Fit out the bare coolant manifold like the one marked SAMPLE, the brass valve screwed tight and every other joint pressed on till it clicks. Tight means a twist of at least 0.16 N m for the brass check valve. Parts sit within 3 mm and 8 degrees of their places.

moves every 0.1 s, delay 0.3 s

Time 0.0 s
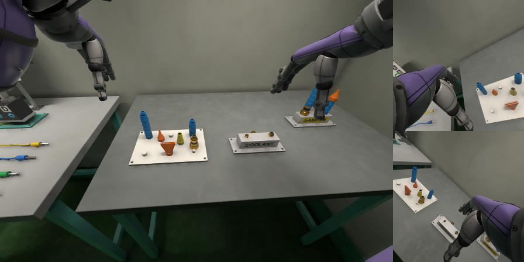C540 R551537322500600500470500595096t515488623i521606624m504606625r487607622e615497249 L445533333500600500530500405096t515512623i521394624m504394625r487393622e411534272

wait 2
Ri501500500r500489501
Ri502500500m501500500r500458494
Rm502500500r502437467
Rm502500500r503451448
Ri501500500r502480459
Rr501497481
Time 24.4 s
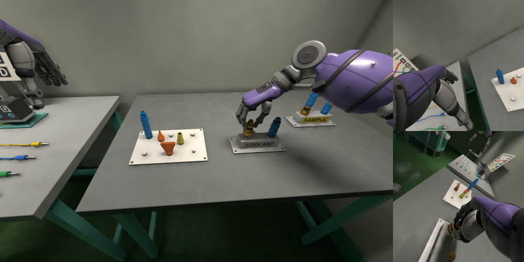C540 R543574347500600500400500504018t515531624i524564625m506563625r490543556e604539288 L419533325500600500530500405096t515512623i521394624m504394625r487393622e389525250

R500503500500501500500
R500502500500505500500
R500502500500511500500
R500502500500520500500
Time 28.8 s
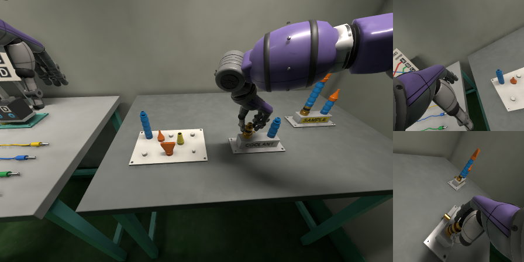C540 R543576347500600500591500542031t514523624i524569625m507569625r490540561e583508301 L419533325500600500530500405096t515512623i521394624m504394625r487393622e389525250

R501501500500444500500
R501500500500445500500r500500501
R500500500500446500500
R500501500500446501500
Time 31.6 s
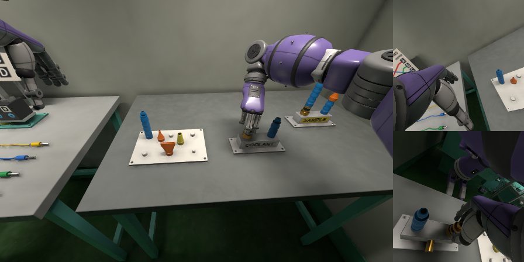C540 R543576347500600500472500404025t515526624i524566625m506566625r490540566e577523307 L419533325500600500530500405096t515512623i521394624m504394625r487393622e389525250

R501500500500508500500t500499500i500495500m501500500
R500500501500513500500t500504499i500498499m500497498e508498496
R500500501500523500500t501512497i499495498m500493497r500500498
R500500501500534500500t502520494i498492497m499490496r500500497
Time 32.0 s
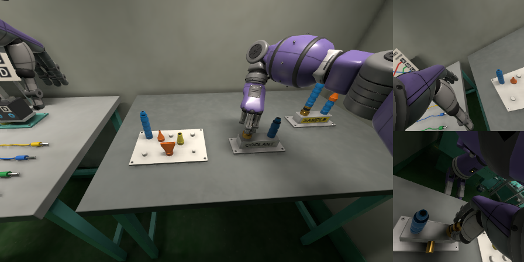C540 R543576347500600500465500406021t515527625i524562626m506565626r490540566e578524307 L419533325500600500530500405096t515512623i521394624m504394625r487393622e389525250

R500500500500545500500t503520494i498490497m499489496r500500497e537500479
R500500500501553500500i498489496m499488495r500500497
R500500501501557501500t503519494r500500497e545500465
R501500501501559501500r500500497 Le501503502
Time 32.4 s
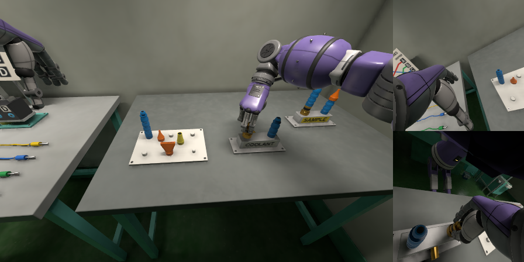C540 R543576347501600500422501437017t515530624i524562625m506564625r490540563e588523302 L419533325500600500530500405096t515512623i521394624m504394625r487393622e389525250

R501500501500557501500r500501497
R501500501500556501500e530504465
R501500501501554501500r500501498
R501500501501549501500
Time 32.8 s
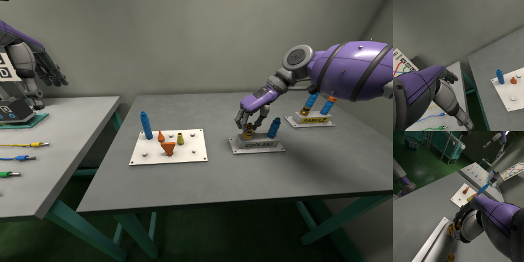C540 R543576347501600500400501503017t516531624i524562625m505564625r490541559e604524288 L419533325500600500530500405096t515512623i521394624m504394625r487393622e389526251

R501500501501546500500t501519494r500501498
R501500501501545500500
R501500501501547500500
R502500502501550500500
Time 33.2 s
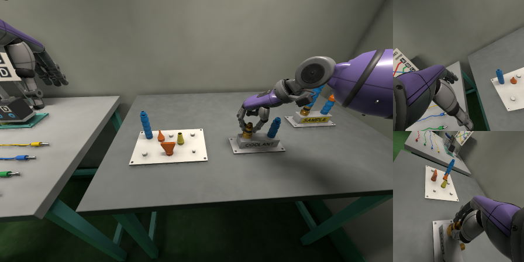C540 R543576347500600499426501567017t516531624i524562625m505563625r490542557e612526278 L419533325500600500530500405096t515512623i521394624m504394625r487393622e389526251

R502500502500551500500
R502500501500554500500
R502500501500557500500e468484535
R502500501500559499500
